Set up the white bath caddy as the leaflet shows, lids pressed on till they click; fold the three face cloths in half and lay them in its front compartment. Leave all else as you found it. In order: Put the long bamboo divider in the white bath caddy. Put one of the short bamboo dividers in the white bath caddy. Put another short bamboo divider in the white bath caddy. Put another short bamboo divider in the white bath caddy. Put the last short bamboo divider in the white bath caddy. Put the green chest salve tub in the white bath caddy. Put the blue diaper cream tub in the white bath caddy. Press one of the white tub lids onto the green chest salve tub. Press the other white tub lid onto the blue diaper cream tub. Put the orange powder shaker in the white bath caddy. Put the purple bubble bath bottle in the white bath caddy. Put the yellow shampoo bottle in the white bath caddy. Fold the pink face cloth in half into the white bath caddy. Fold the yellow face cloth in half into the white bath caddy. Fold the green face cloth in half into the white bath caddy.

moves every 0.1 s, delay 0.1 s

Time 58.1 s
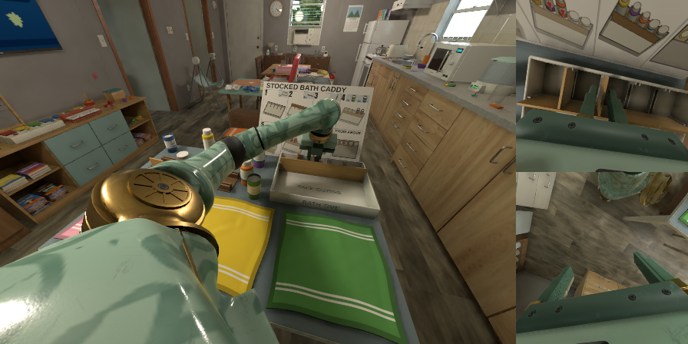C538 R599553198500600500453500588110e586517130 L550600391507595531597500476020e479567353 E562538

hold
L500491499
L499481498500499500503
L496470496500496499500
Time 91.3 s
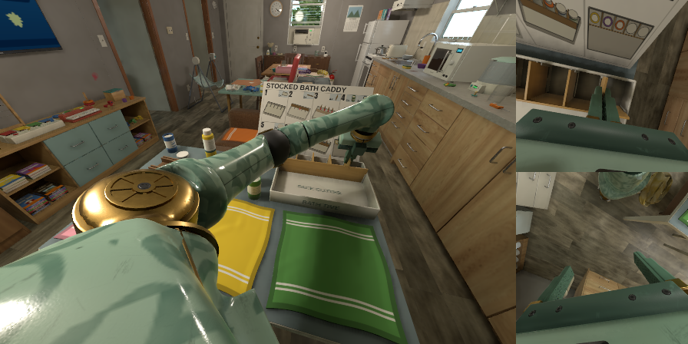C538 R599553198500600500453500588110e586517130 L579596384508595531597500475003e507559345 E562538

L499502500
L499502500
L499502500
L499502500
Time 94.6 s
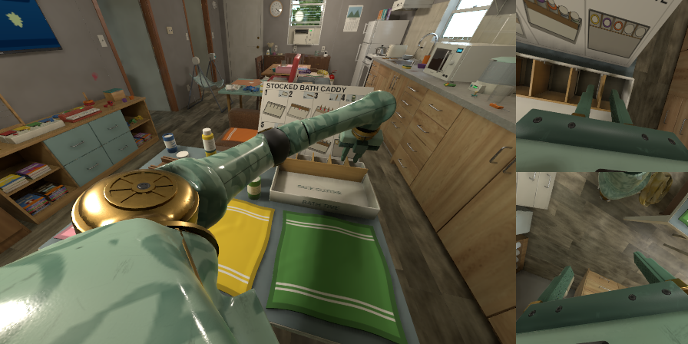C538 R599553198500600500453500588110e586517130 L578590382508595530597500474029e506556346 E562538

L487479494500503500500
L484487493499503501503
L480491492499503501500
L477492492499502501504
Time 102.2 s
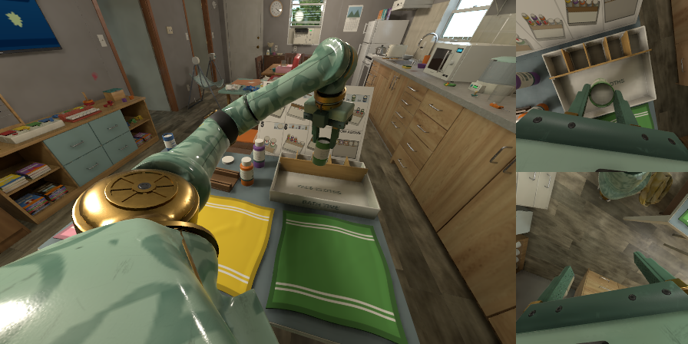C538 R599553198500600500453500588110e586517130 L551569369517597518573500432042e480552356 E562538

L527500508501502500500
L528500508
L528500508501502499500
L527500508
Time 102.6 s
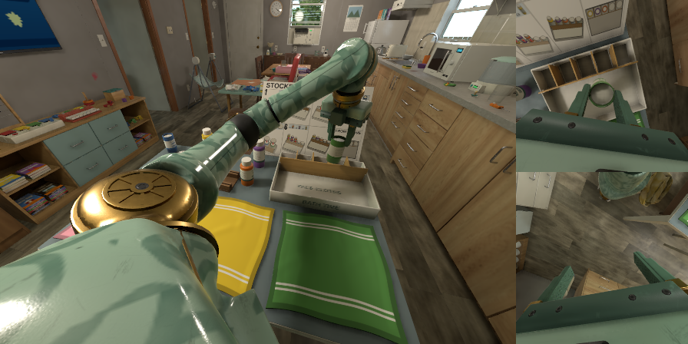C538 R599553198500600500453500588110e586517130 L562569372517597518572500430042e490552353 E562538

L526500509501502499500
L526500509501502499500
L525501509
L524502509501501499500
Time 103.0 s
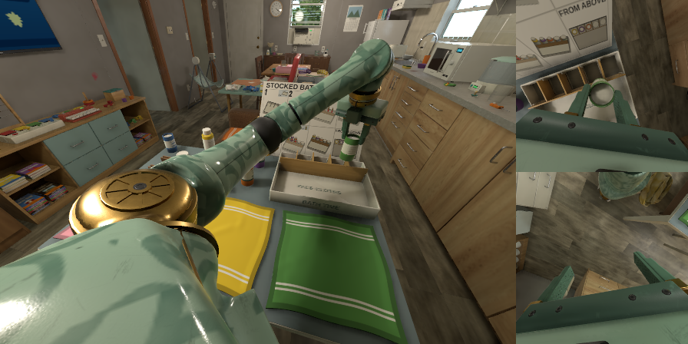C538 R599553198500600500453500588110e586517130 L575570376518597517569500428042e506552347 E562538

L523505509501502499500
L521507508501502499500
L516509507501502499500
L510508506
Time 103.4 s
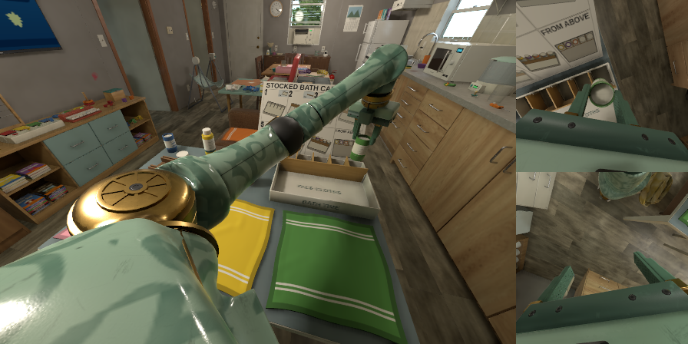C538 R599553198500600500453500588110e586517130 L584573379518597517567500426042e514549342 E562538

L505504504
L501500502
hold
hold
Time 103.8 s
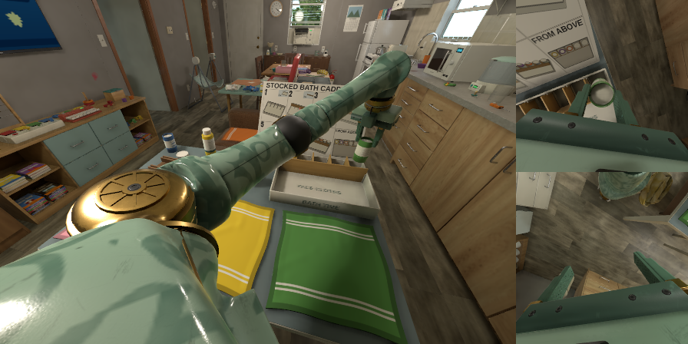C538 R599553198500600500453500588110e586517130 L587575381519597517567500425042e517548340 E562538

L499503500
L500507500
L500511500
L499515500
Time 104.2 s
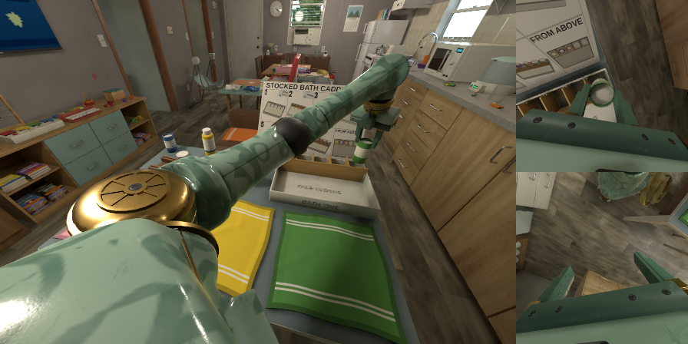C538 R599553198500600500453500588110e586517130 L587578381519597517567500426042e516550341 E562538

L499516500
L499516500
L500516500
L500516499
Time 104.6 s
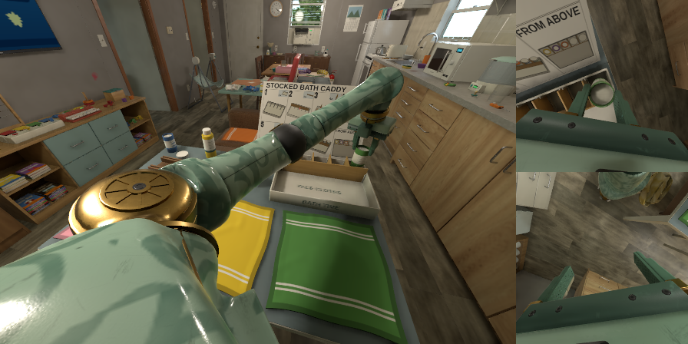C538 R599553198500600501453500588110e586517130 L587585381519597517567500425042e515555341 E562538

L500512499
L499508500
L499504500
hold
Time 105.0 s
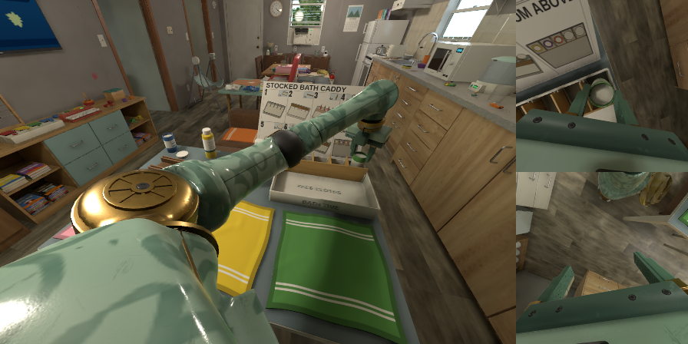C538 R599553198500600500453500588110e586517130 L587590381519597517567500425042e514557341 E562538

hold
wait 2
L500500500
L500501499
L499501499
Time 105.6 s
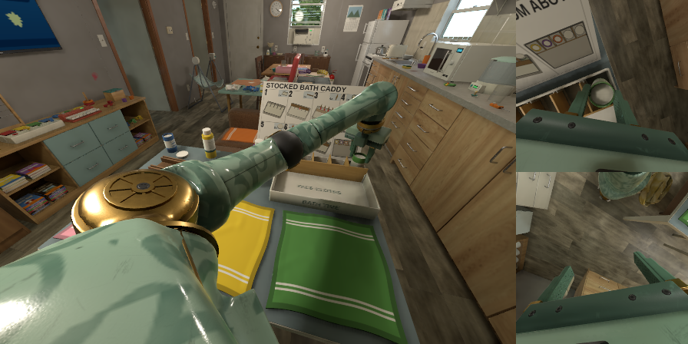C538 R599553198500600500453500588110e586517130 L587591381519597517567500425042e514557341 E562538

L499501500
L499501500
L500501499
L500501500
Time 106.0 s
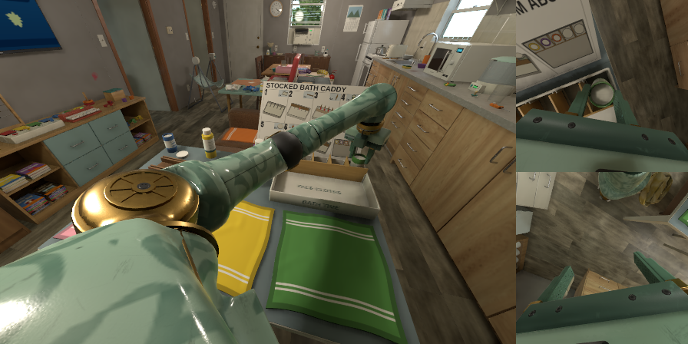C538 R599553198500600500453500588110e586517130 L587592381519597517567500425042e514558341 E562538

L500501500
L499501499
L499501499
L499501500
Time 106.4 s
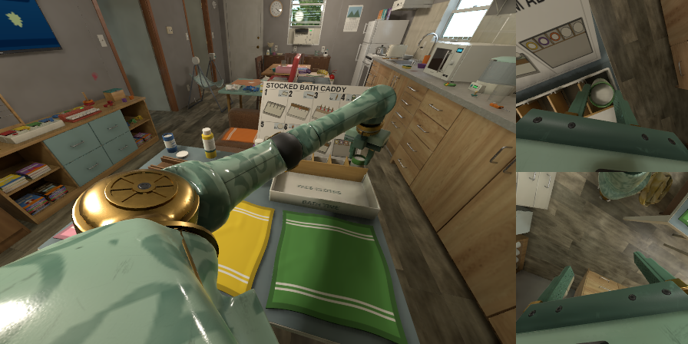C538 R599553198500600501453500588110e586517130 L587593381519597517567500425042e513559341 E562538

L500501500
L500502500
L500499500
hold
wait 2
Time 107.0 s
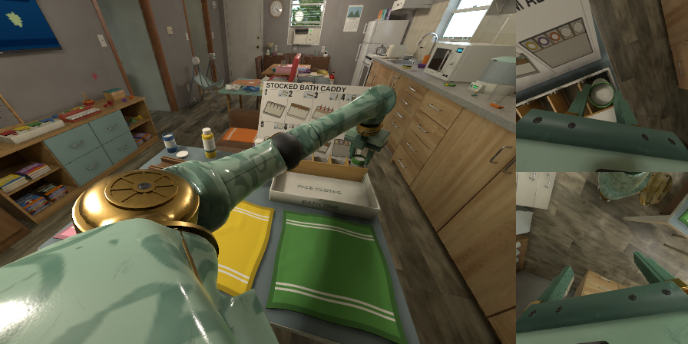C538 R599553198500600500453500588110e586517130 L587593381519597517567500425042e514558341 E562538

hold
hold
L499500500500500500511
hold
hold
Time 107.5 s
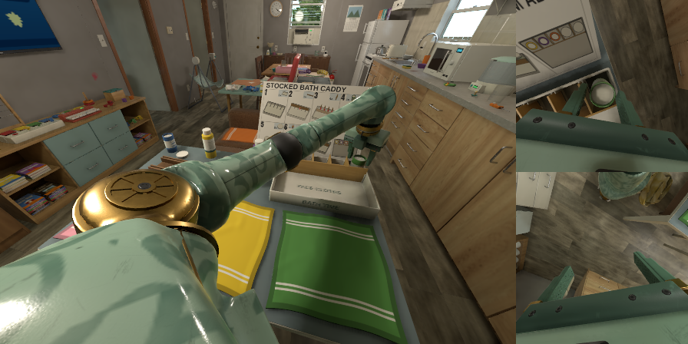C538 R599553198500600501453500588110e586517130 L587593381519597517567500425053e513559341 E562538

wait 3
L499491499500500500503
L498482499500500500505
L495473497501500499500
L491468495501499498500
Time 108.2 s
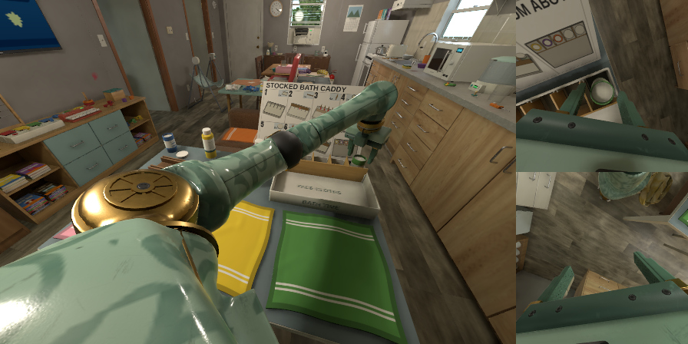C538 R599553198500600500453500588110e586517130 L587589381519597517567500425058e514557341 E562538

L485468494501498498500
L480472493501498499500
L476480493501497499500
L473488494501496499503
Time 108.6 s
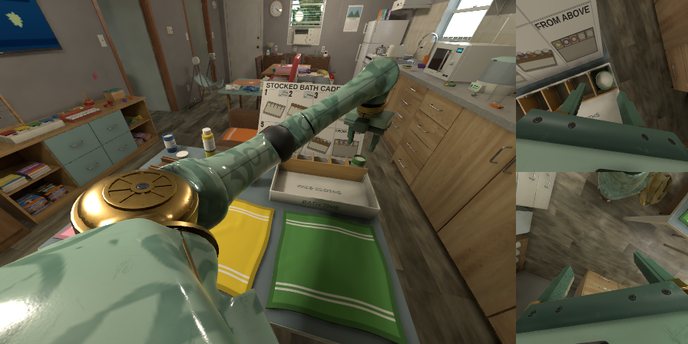C538 R599553198500600501453500588110e586517130 L580575378522595520569500427058e506556347 E562538

L470493495501495500500
L468494496500495500500
L465495497500495500500
L462495497500495500500
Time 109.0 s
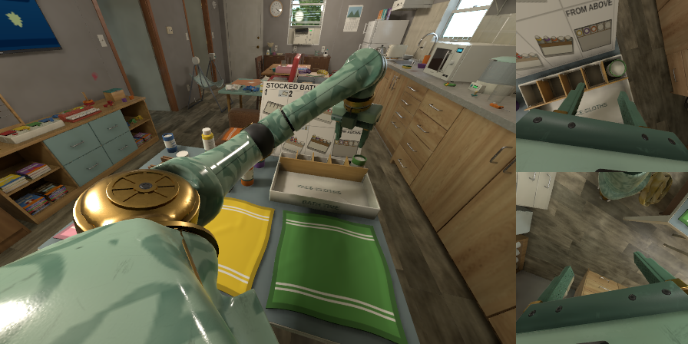C538 R599553198500600501453500588110e586517130 L569572376522595524573500432061e496557351 E562538

L461496498499495500500
L459497499500496501500
L459497500500496501500
L460497500500495500500
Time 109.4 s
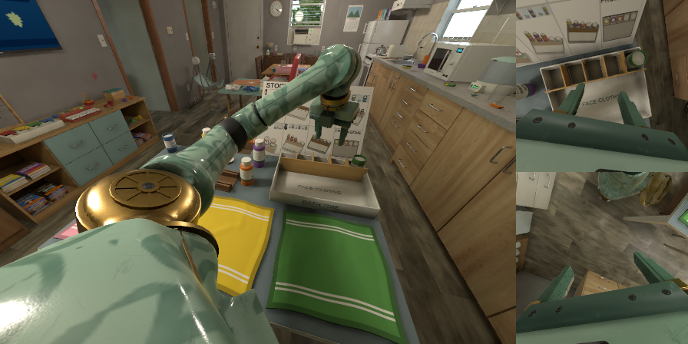C538 R599553198500600501453500588110e586517130 L550569375521594527578500438061e474554356 E562538

L460498501500495500500
L461498503500495500500
L462499504500494500500
L463499505500493500500
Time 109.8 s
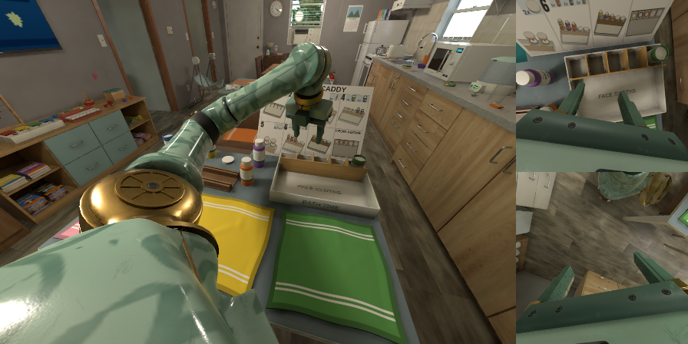C538 R599553198500600501453500588110e586517130 L533568376520594529583500444061e456550356 E562538

L464498506500493500500
L464498506500493500500
L464498506500492500500
L464498506500492500500
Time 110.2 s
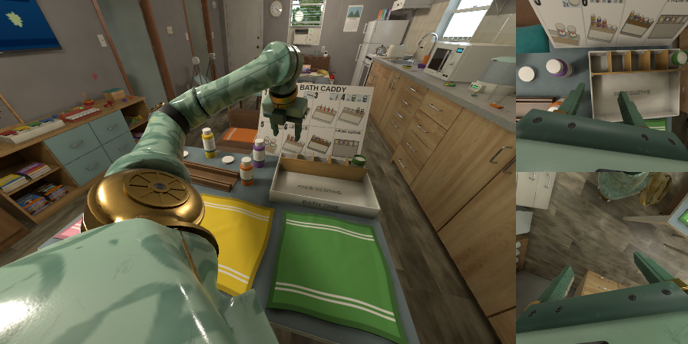C538 R599553198500600501453500588110e586517130 L517568379517593532589500454061e439542351 E562538

L464499506500492500500
L464499507500492500500
L464499507500492500500
L464498507500492500500
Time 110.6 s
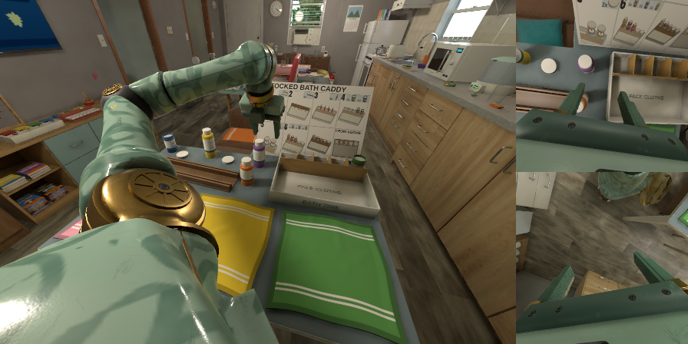C538 R599553198500600501453500588110e586517130 L504567382513593534593500464061e428533345 E562538

L464499508500492500500
L464499509500492500500
L465499510501492500500
L465499510501492500500
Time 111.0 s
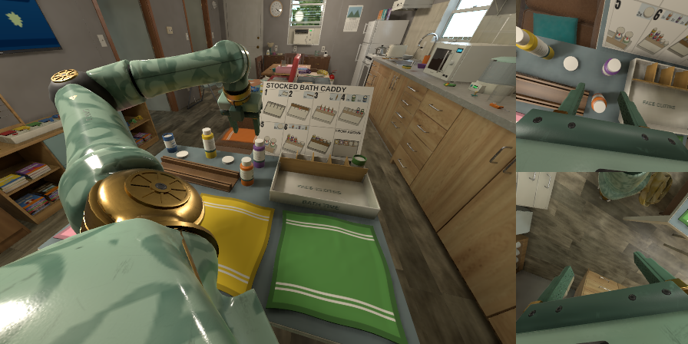C538 R599553198500600501453500588110e586517130 L488567385510593536597499475061e417526335 E562538

L465499510500492500500
L465499511500492500500
L465500512500492500500
L466500512499492501500
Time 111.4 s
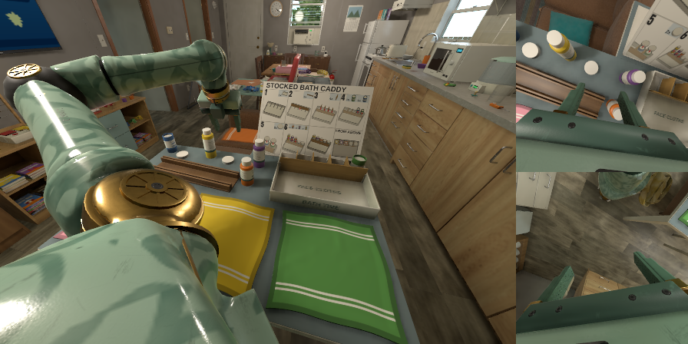C538 R599553198500600501453500588110e586517130 L470567391505593538599499489061e409523326 E562538

L466500512499492501500e493501491
L466501512499492500500e493503492
L465501513500492500500
L466501513500492500500
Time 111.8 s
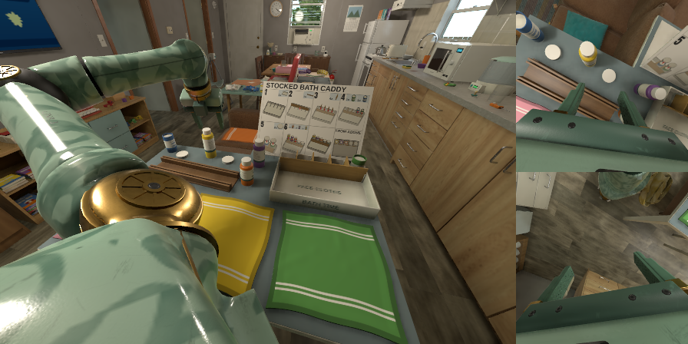C538 R599553198500600501453500588110e586517130 L455567396500593536600499501061e406524322 E562538

L467501513499492500500
L467501514499492500500
L467501514500492501500
L467502514500492501500
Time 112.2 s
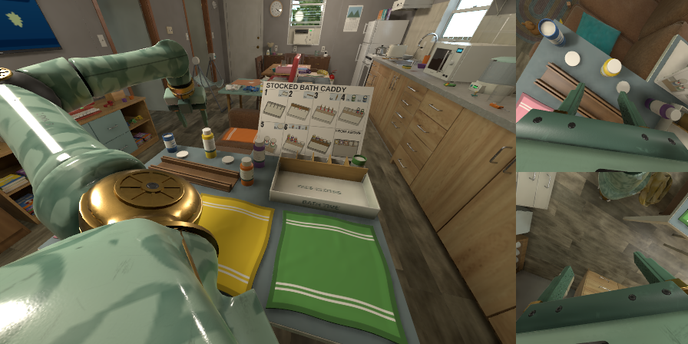C538 R599553198500600501453500588110e586517130 L442568401497594535599499512061e405524321 E562538

L467502514500492500500
L468502514500493500500e501506504
L468503516500493501500e502508506
L468505518500493501500
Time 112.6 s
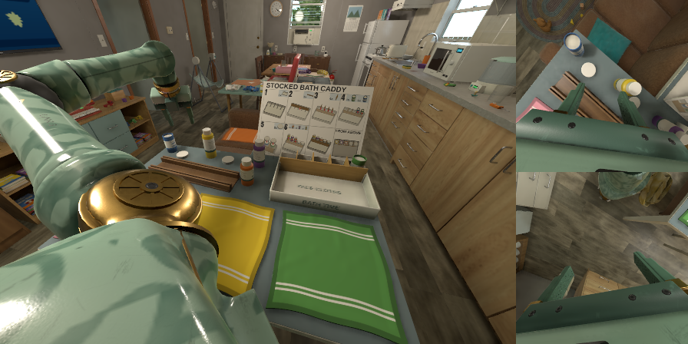C538 R599553198500600501453500588110e586517130 L426569408492594534597499524061e406526323 E562538

L469507519500493500500
L469509521501493500500
L471511521501493501500
L473513520500494501500
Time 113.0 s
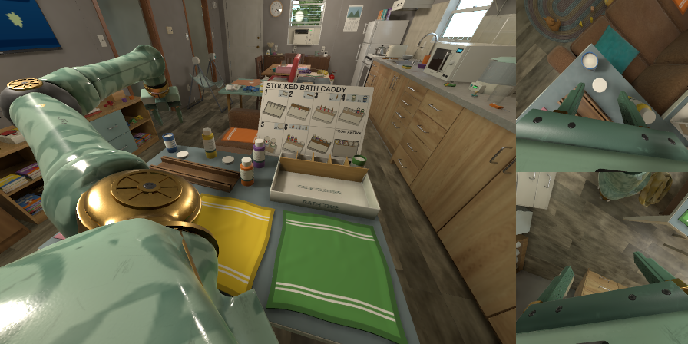C538 R599553198500600501453500588110e586517130 L412573417489594532594499534061e410530329 E562538

L477516519501495500500
L482518516501496500500
L487517511501497501500
L492515507
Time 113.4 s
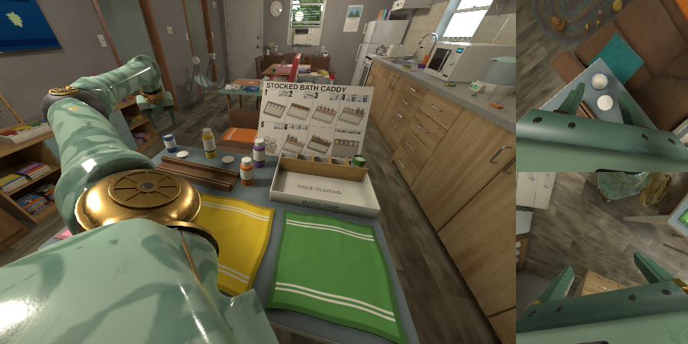C538 R599553198500600501453500588110e586517130 L403580424487594531591499541061e415534335 E562538

L496509504
hold
hold
hold
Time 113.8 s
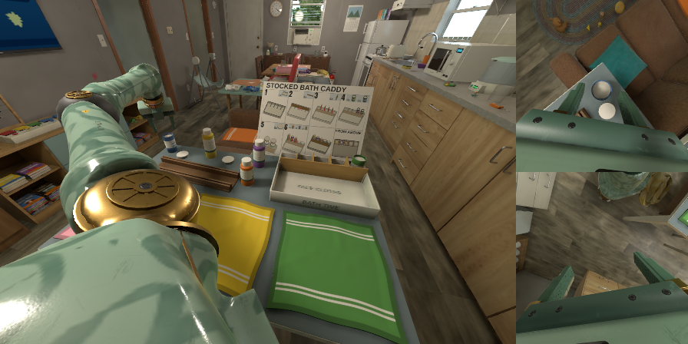C538 R599553198500600501453500588110e586517130 L401584426486594532591500542061e416535336 E562538

L500503500
L501506500500500500497
L501510501
L500512501500500500496
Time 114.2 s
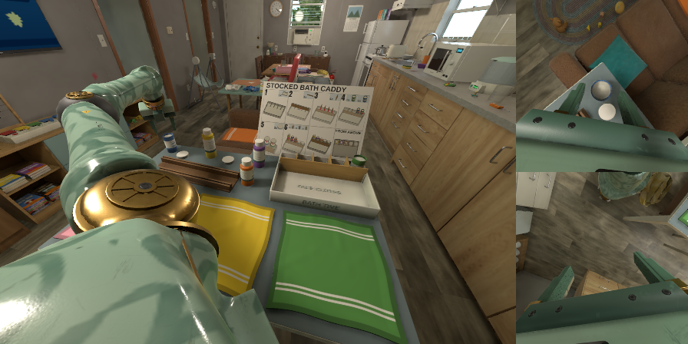C538 R599553198500600501453500588110e586517130 L401586426485594532591500542058e416536336 E562538

L501513501
L501513500
L500511500
L500508499
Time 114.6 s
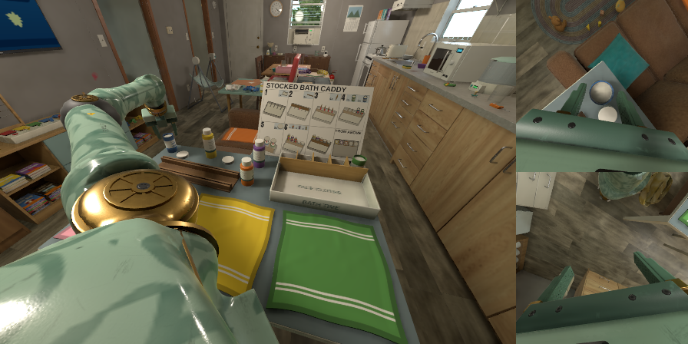C538 R599553198500600501453500588110e586517130 L402592426485594532591500542056e416537336 E562538

hold
hold
hold
L499500500499500499474
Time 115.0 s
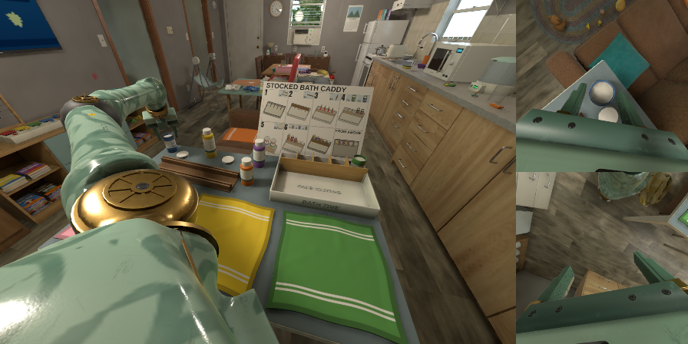C538 R599553198500600501453500588110e586517130 L402593426485594532591500542056e416538336 E562538

hold
L500500500500500500500
hold
hold
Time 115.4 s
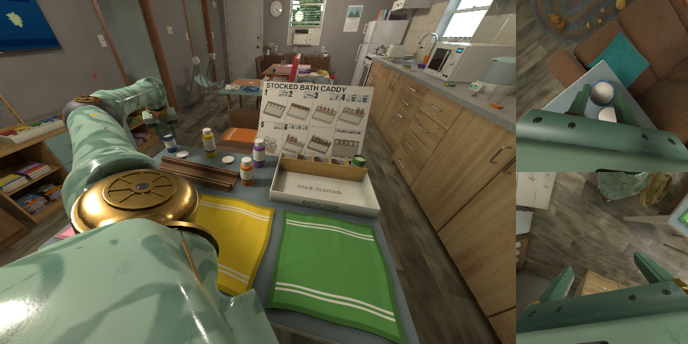C538 R599553198500600501453500588110e586517130 L402593426486594531591500542042e416538337 E562538

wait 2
L500492499
L501484499
L501477496500501500500
L503472493501502500500
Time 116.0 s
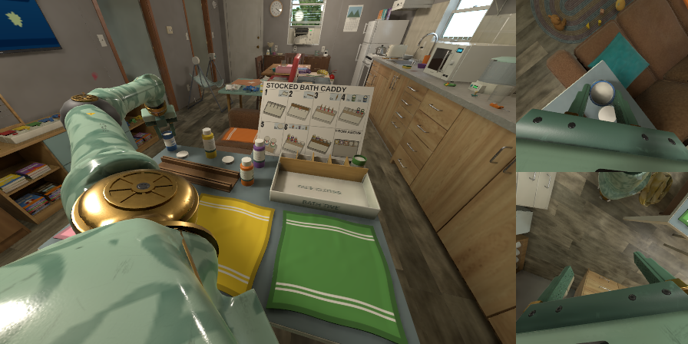C538 R599553198500600500453500588110e586517130 L402590426486594531591500542042e416537336 E562538

L506470489501503500500
L510472485500504500500
L514474481500505500500
L516475478501505500500
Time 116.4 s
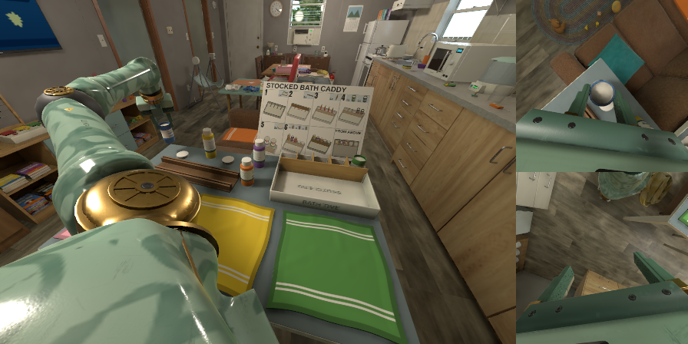C538 R599553198500600500453500588110e586517130 L406576421487594533593500537042e410530329 E562538

L518479478501504500500
L519483479500504500500
L520487480500506499500
L522490481500509499500e492499487
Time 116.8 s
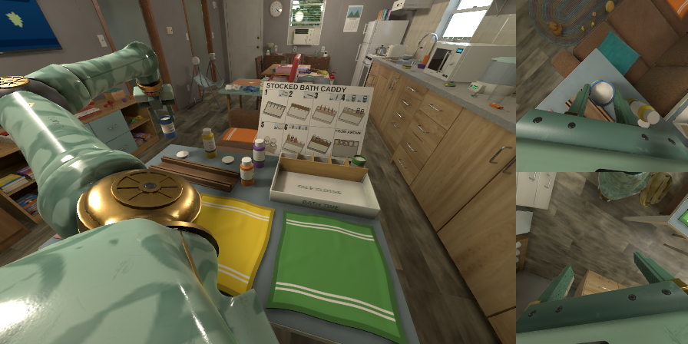C538 R599553198500600500453500588110e586517130 L413568411489593535595500530042e405526320 E562538

L523491481500510500500
L525492481500510500500
L527493481501511499500
L528493480501511499500
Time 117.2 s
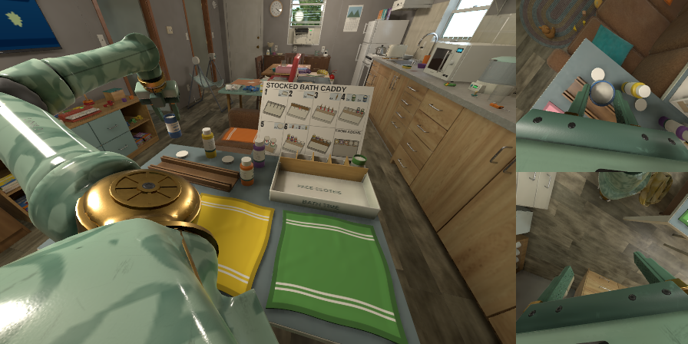C538 R599553198500600500453500588110e586517130 L422564404493593537598500518042e402525316 E562538

L528494481501511499500
L530495481500511500500
L531496482500511500500
L532497483501511499500
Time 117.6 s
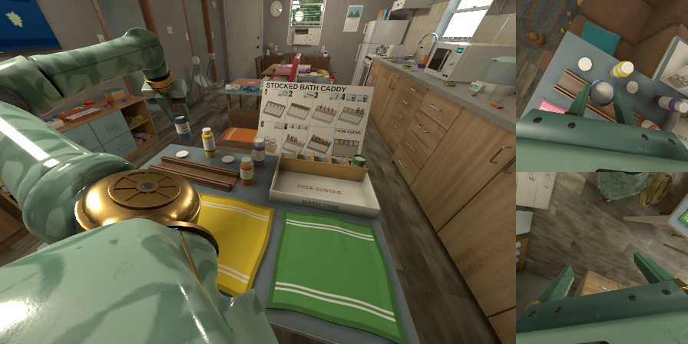C538 R599553198500600500453500588110e586517130 L436561395500592539600500499042e400523311 E562538

L532497484501511499500e499504501
L531498485501511500500
L532498488500511500500
L532499489500510499500
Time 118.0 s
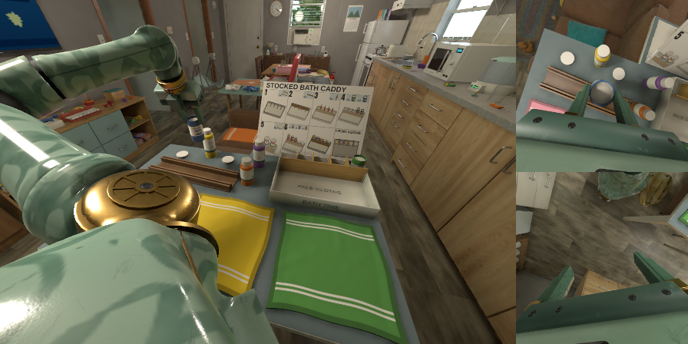C538 R599553198500600500453500588110e586517130 L450560389507591541599500483042e401524313 E562538

L532499490500510499500
L532499491500510500500
L532499491500510500500
L532499492500511499500
